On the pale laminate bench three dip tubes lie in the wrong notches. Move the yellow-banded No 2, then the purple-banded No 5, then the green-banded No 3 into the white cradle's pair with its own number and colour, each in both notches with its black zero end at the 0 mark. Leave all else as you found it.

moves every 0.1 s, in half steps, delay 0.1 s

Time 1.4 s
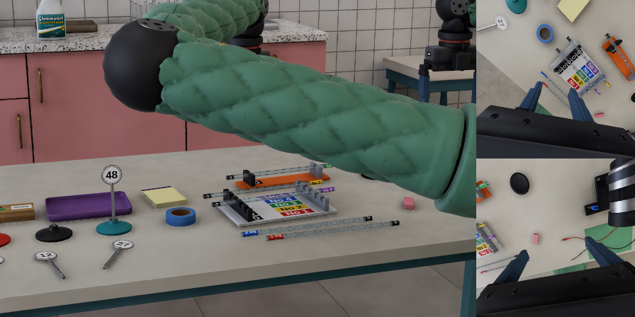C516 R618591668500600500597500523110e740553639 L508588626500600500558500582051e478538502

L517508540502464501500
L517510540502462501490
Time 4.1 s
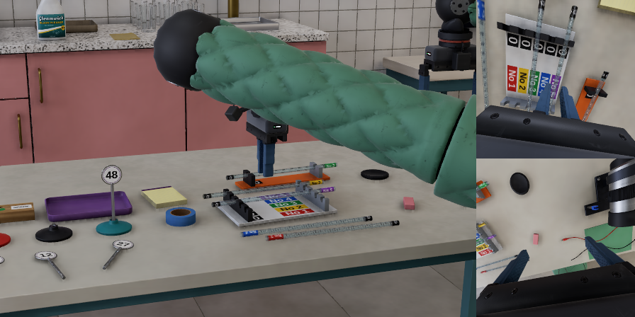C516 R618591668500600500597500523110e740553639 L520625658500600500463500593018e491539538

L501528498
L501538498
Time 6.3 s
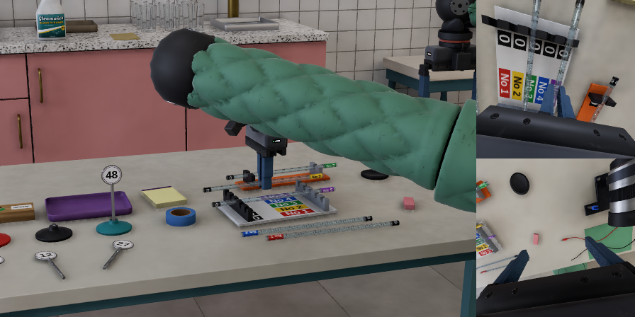C516 R618591668500600500597500523110e740553639 L519631658500600500463500593009e489545538

L525478443e489496474
L527488432e486498467
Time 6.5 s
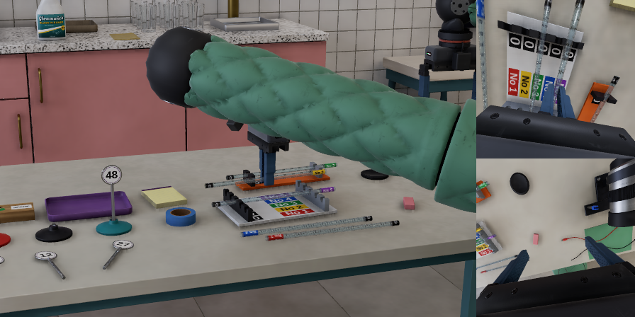C516 R618591668500600500597500523110e740553639 L521629654500600500463500593009e487544534

L528502435e487506472
L524508449e490510482
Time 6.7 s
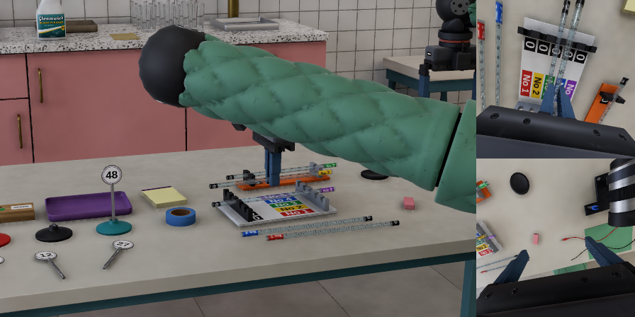C516 R618591668500600500597500523110e740553639 L524627647500600500463500593009e485543529

L515514469
L508516481
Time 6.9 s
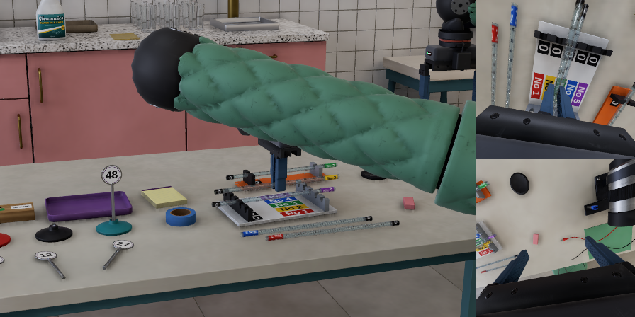C516 R618591668500600500597500523110e740553639 L526628642500600500463500593009e484544525

L505510492
hold
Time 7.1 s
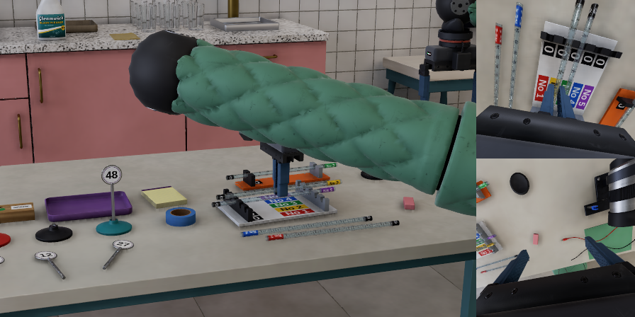C516 R618591668500600500597500523110e740553639 L527631640500600500463500593009e483545524

L503496499
hold
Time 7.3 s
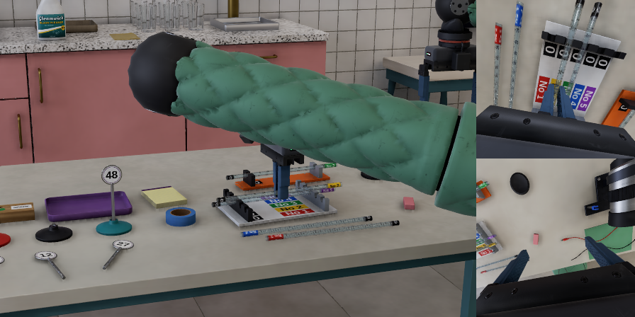C516 R618591668500600500597500523110e740553639 L527631639500600500463500593009e483545524

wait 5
L503504499
L503510499
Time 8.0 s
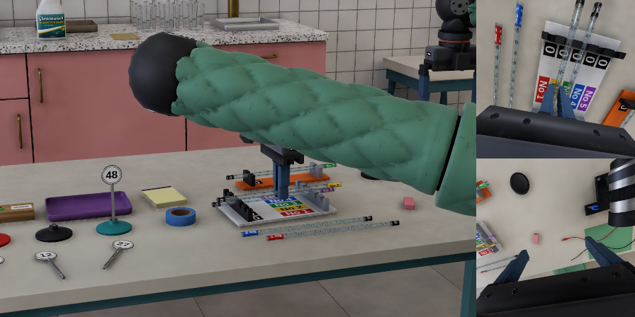C516 R618591668500600500597500523110e740553639 L527631639500600500463500593009e483545524

L503512499
L501512498
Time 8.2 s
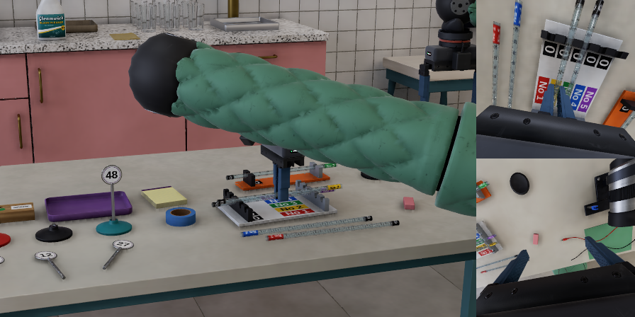C516 R618591668500600500597500523110e740553639 L527633640500600500463500593009e483546525

L501510498
L501508498
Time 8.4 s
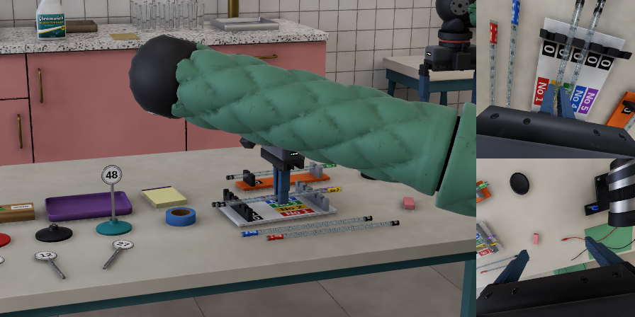C516 R618591668500600500597500523110e740553639 L527634640500600500463500593009e483546525

L503504499
L503500499502500501510
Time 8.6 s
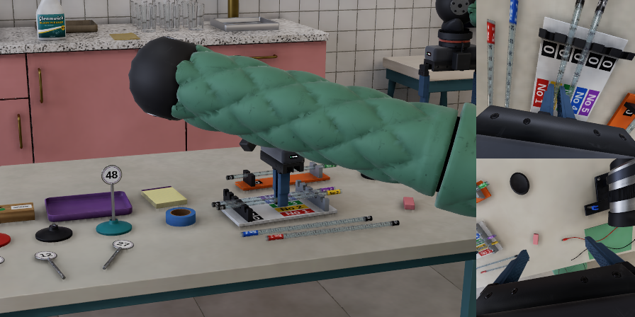C516 R618591668500600500597500523110e740553639 L527636640500600500463500593009e483547525

L501498498
L501498498
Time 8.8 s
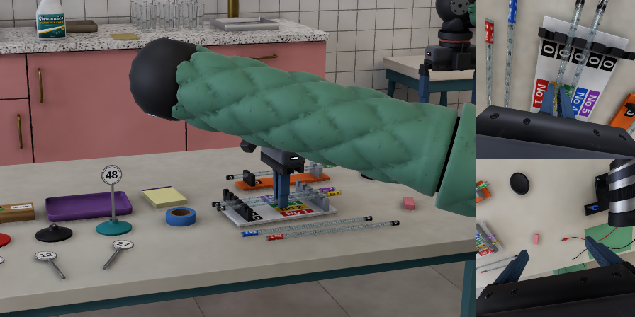C516 R618591668500600500597500523110e740553639 L527636640500600500463500593009e483547525

hold
hold
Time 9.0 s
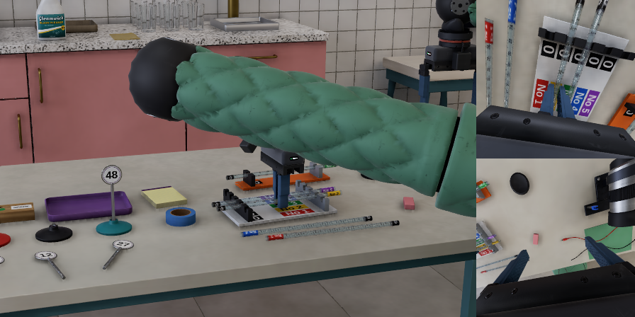C516 R618591668500600500597500523110e740553639 L527636640500600500463500593014e483547525

hold
hold
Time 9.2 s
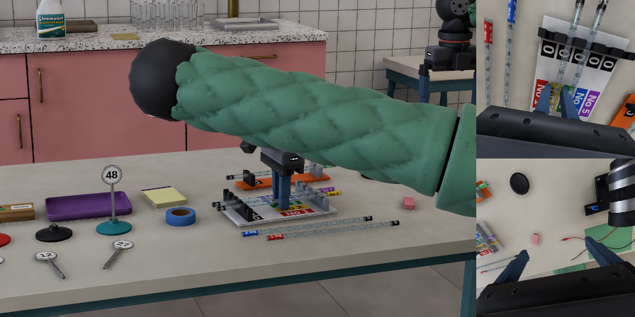C516 R618591668500600500597500523110e740553639 L527636640500600500463500593019e483547525

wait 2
L501488498
L501478498
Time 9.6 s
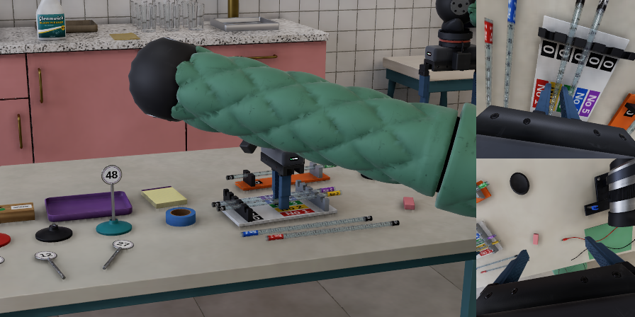C516 R618591668500600500597500523110e740553639 L527636640500600500463500593019e483547525

L504466498e507488512
L503460499
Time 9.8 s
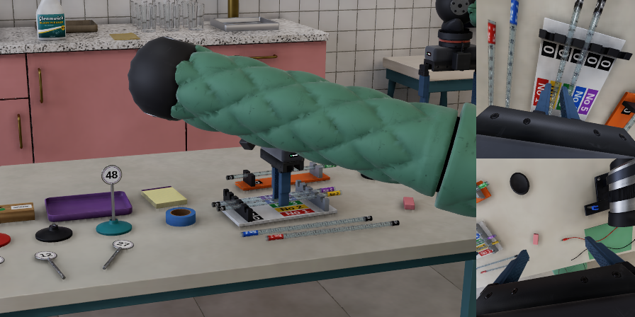C516 R618591668500600500597500523110e740553639 L527634640500600500463500593019e483547524

L497454512
L490460522498500499500
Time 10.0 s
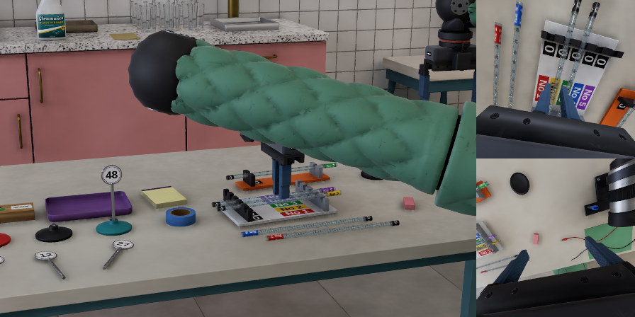C516 R618591668500600500597500523110e740553639 L527630640500600501463499593019e483545524

L489476528
L489494524
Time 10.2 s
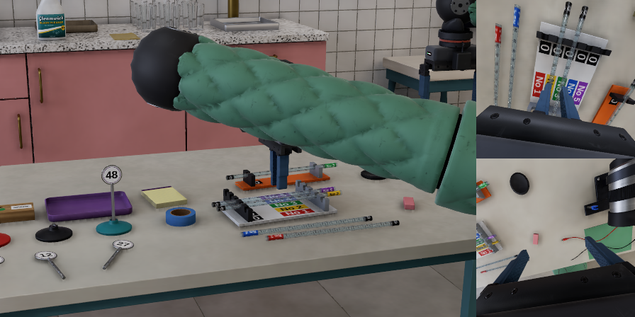C516 R618591668500600500597500523110e740553639 L526626643500600500463500593019e484544525

L494500513
hold
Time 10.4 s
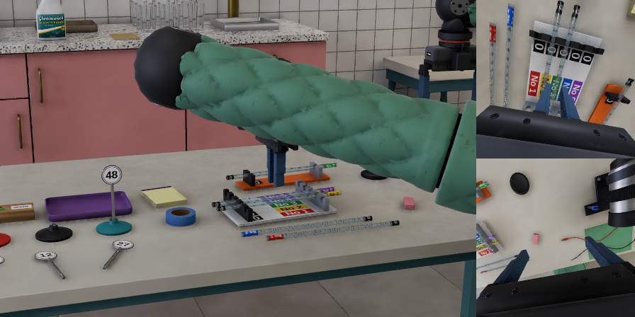C516 R618591668500600500597500523110e740553639 L524626646501600500463501593019e485544527

hold
hold
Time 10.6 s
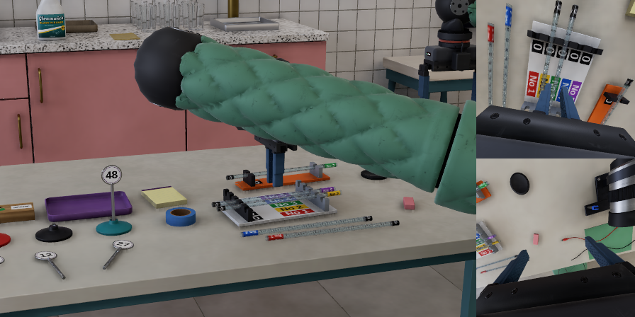C516 R618591668500600500597500523110e740553639 L524626646500600500463500593019e485544528

L503506499
L503518499
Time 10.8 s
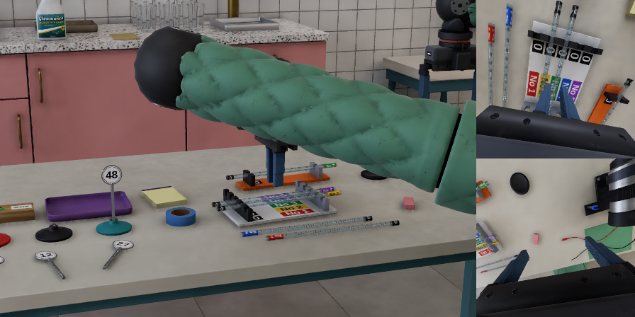C516 R618591668500600500597500523110e740553639 L524626646500600500463500593019e485544528

L504530498e506512520
L504532498e506512520
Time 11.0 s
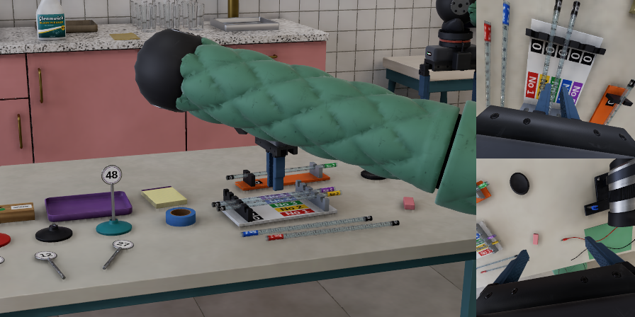C516 R618591668500600500597500523110e740553639 L524629646500600500463500593019e485545528

L503528499e506512520
L501520498
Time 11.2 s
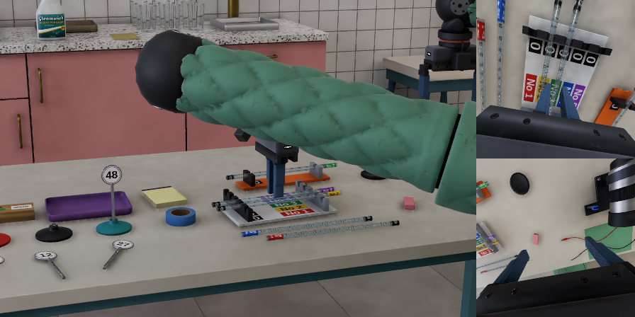C516 R618591668500600500597500523110e740553639 L525633646500600500463500593019e485545529

L501510498
L501504498
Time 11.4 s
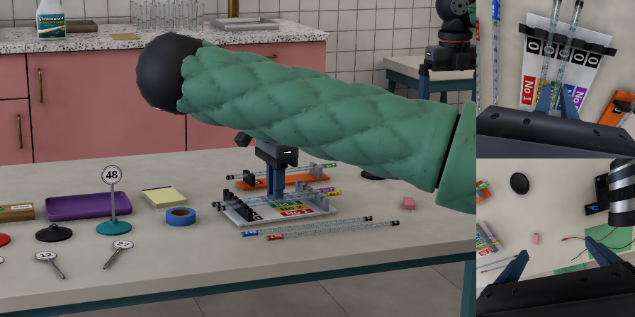C516 R618591668500600500597500523110e740553639 L524635646500600500463500593019e485546529

hold
hold
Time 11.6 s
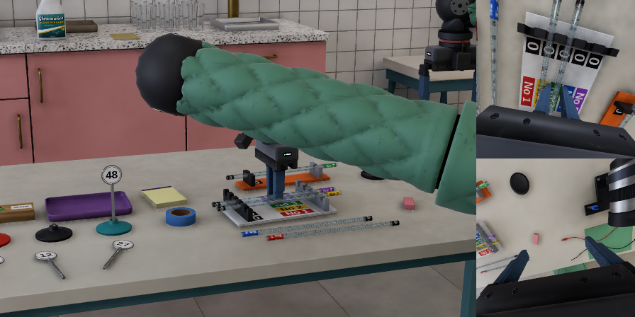C516 R618591668500600500597500523110e740553639 L524636646500600500463500593019e485546530

L504496498502502501482
hold
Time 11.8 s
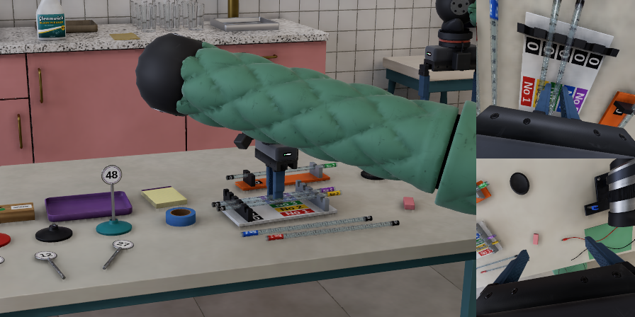C516 R618591668500600500597500523110e740553639 L524636646500600500463500593019e485546529

L501496498500500500500
hold
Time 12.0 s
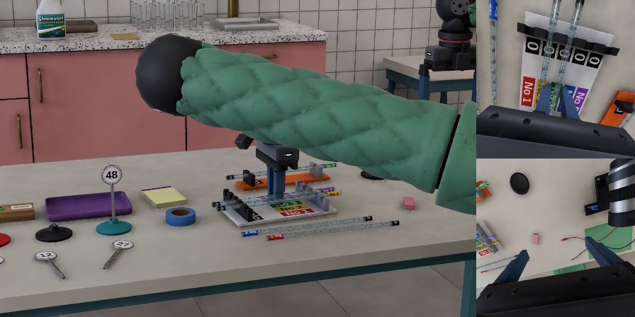C516 R618591668500600500597500523110e740553639 L525636646500600500463500593010e485546529

hold
hold
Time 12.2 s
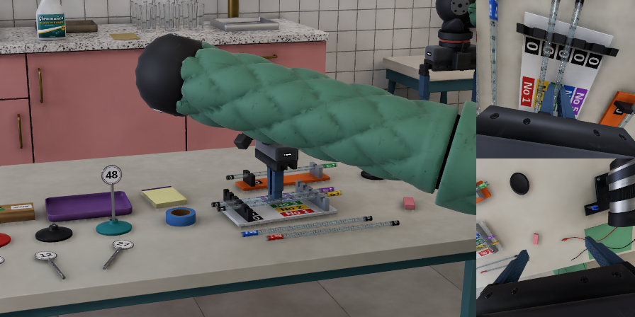C516 R618591668500600500597500523110e740553639 L524636646500600500463500593009e485546529

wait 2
L503488499
L503480499
L501472498
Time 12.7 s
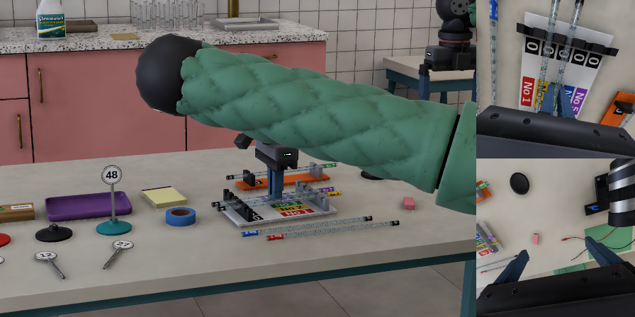C516 R618591668500600500597500523110e740553639 L524636646500600500463500593009e485546529

L500466500
L494466520
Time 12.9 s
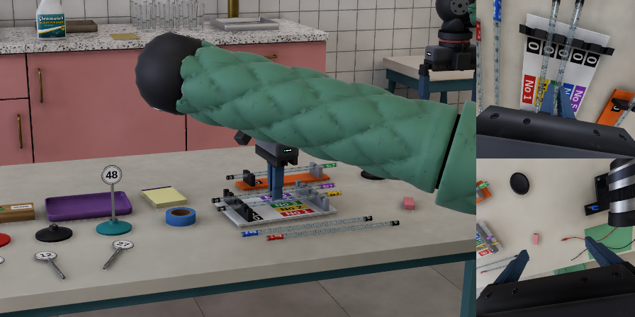C516 R618591668500600500597500523110e740553639 L524633646500600500463500593009e485546529

L487470539
L482486550e526496555
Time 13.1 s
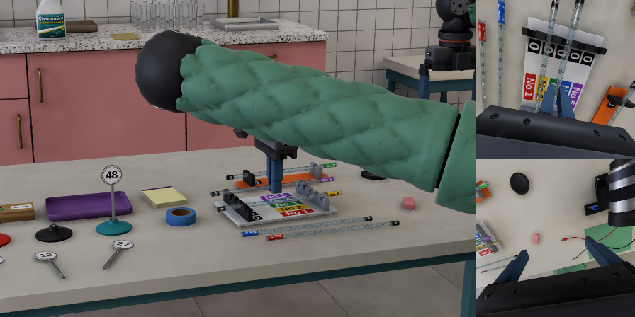C516 R618591668500600500597500523110e740553639 L524630647500600500463500593009e485545529

L483500548
L489508536
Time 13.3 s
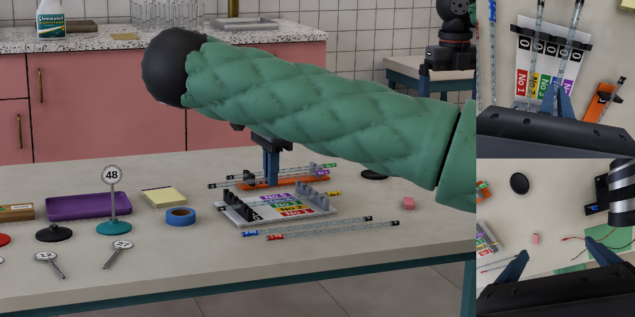C516 R618591668500600500597500523110e740553639 L522628653501600500463500593009e487544533

L492514519
L497508505
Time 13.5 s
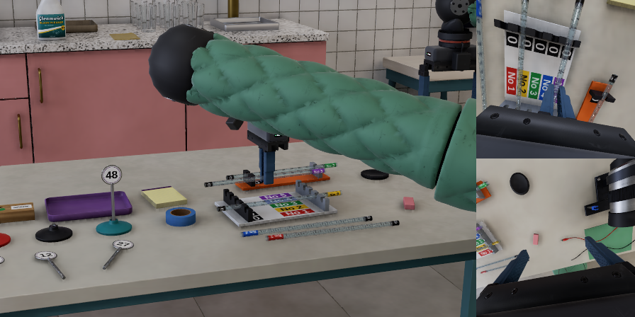C516 R618591668500600500597500523110e740553639 L520630657500600500463501593009e489544537

hold
hold
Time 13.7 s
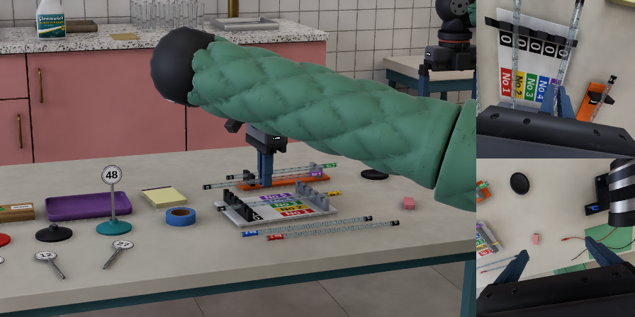C516 R618591668500600500597500523110e740553639 L519631658500600500463500593009e489545538

hold
L503506499499498502500
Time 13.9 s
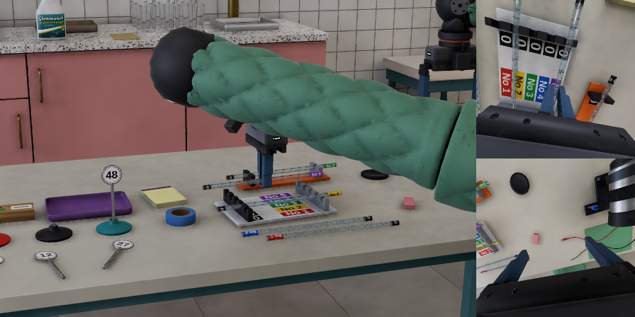C516 R618591668500600500597500523110e740553639 L520631658500600500463500593009e489545538

L503512499
L503516499
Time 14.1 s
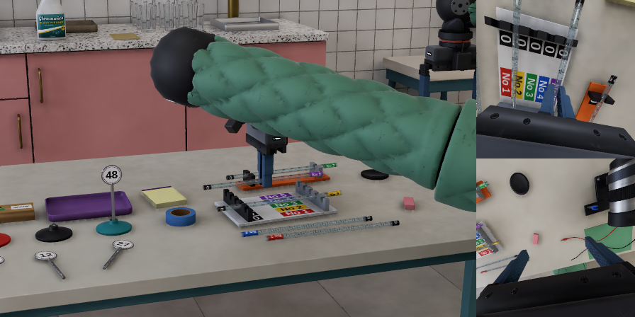C516 R618591668500600500597500523110e740553639 L520632658500600500463500593009e489545538

L501514498
L501510498
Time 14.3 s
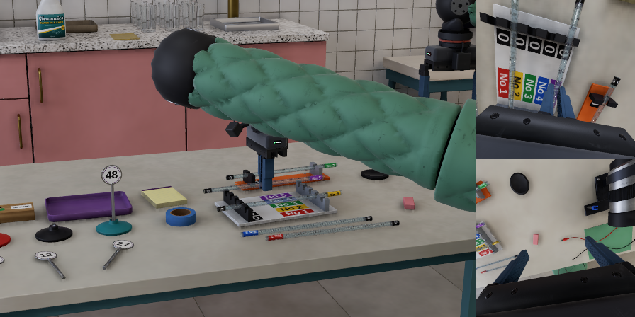C516 R618591668500600500597500523110e740553639 L520634658500600500462500593009e489546539

L501506498
L501502498
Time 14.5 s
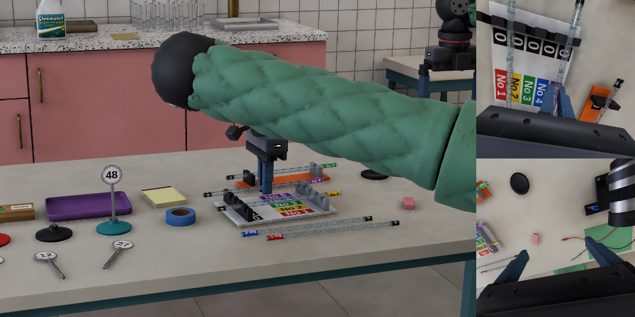C516 R618591668500600500597500523110e740553639 L520635658500600500462500593009e489547539

L501500498500500500510
hold
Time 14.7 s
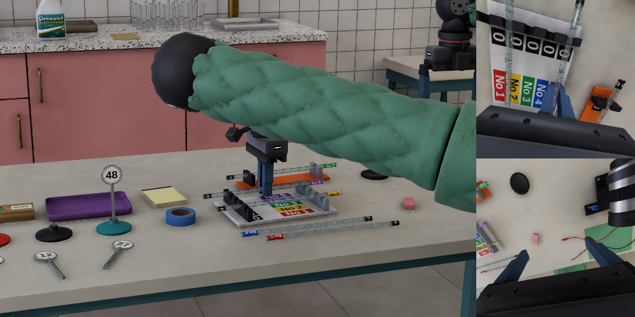C516 R618591668500600500597500523110e740553639 L520636658500600500462500593009e489547539

hold
hold
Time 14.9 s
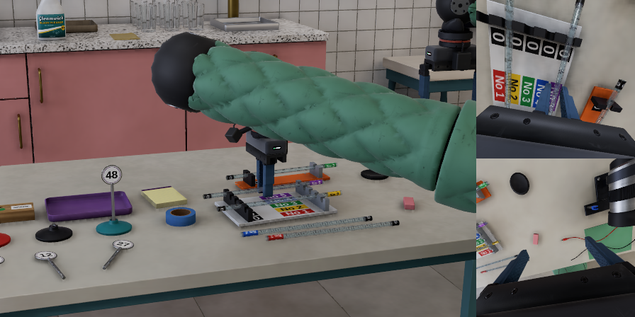C516 R618591668500600500597500523110e740553639 L520636658500600500462500593019e489547539

hold
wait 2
L503486499
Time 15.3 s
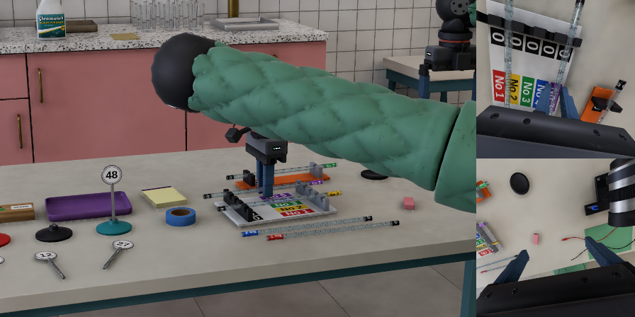C516 R618591668500600500597500523110e740553639 L520636658500600500462500593019e489547539

L503476499
L502466497
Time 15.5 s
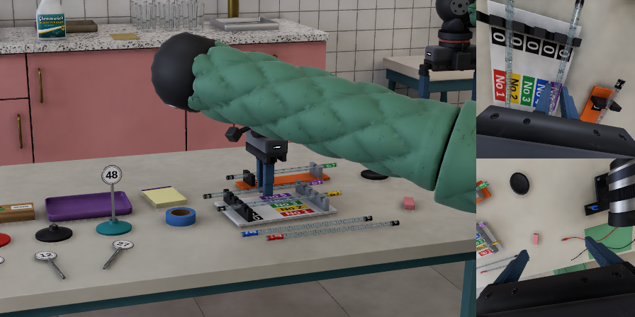C516 R618591668500600500597500523110e740553639 L520635658500600500462500593019e489547539

L503460499e508492513
L508450517e519482526
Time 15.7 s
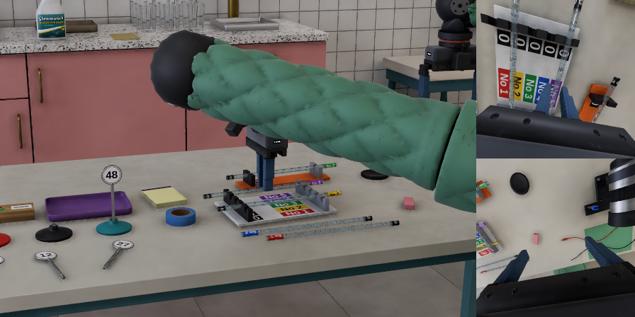C516 R618591668500600500597500523110e740553639 L520632658500600500462500593019e489546538

L517446537
L526458562500500500500
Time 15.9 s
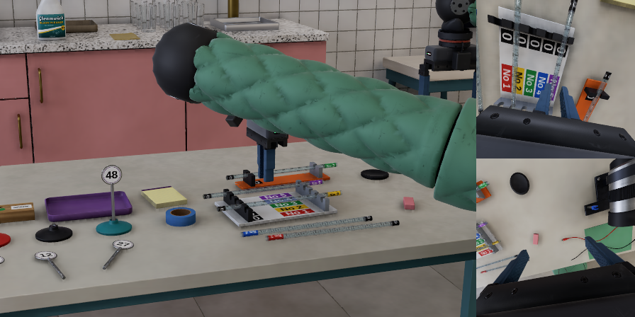C516 R618591668500600500597500523110e740553639 L520627661500600500462500593019e490544539

L533472586
L536488595e565510602
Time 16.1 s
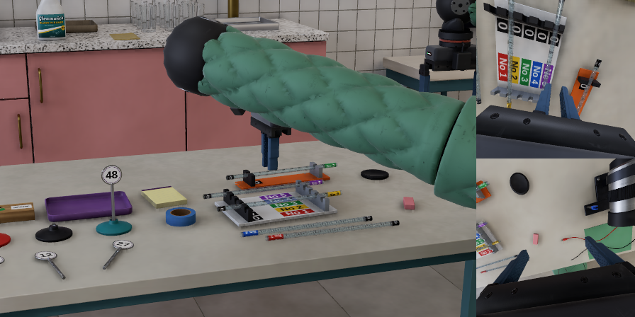C516 R618591668500600500597500523110e740553639 L523623668500600500462500593019e493542544

L535496589e567514598
L529498573e559520581
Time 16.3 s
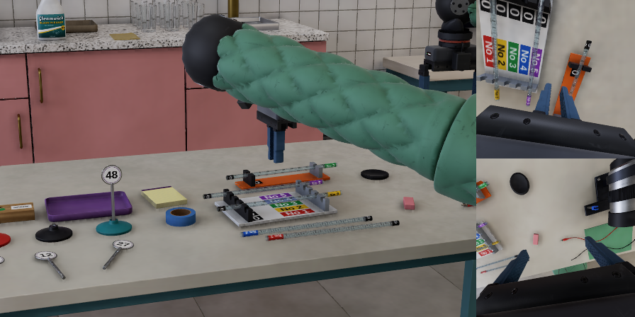C516 R618591668500600500597500523110e740553639 L527623679500600499462501593019e499542554

L522502557e553524570
L515510536
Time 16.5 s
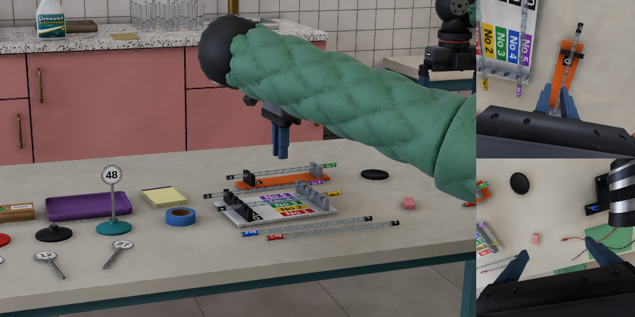C516 R618591668500600500597500523110e740553639 L529623686500600499462501593019e505543561

R501496498 L510514521
L505510508
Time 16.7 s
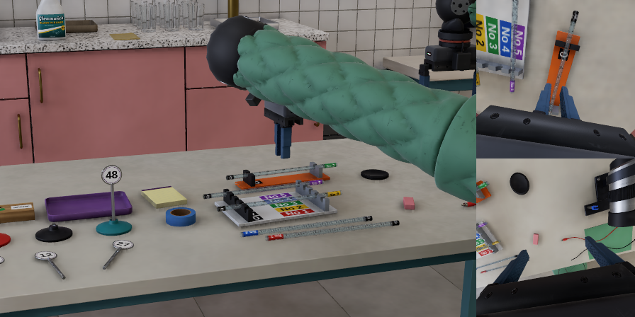C516 R618591668500600500597500523110e740553639 L531625690500600499462501593019e508544566

hold
hold
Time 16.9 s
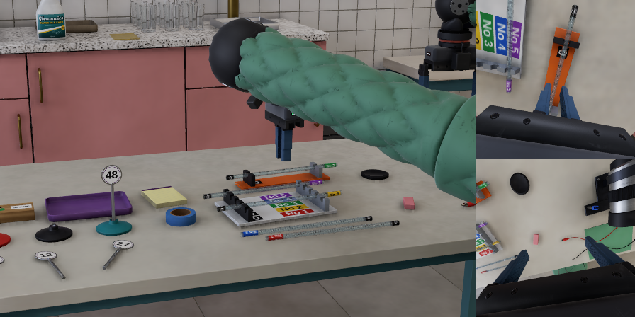C516 R618591668500600500597500523110e740553639 L531626690500600500463500593019e509545567

R504496498 L502496497
hold
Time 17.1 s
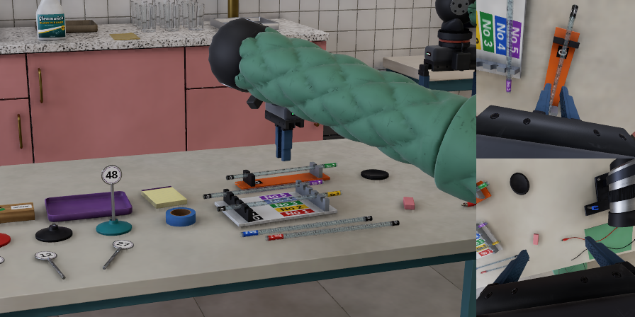C516 R618591668500600500597500523110e740553639 L531626690500600500463500593019e509545567

hold
hold
L499496497
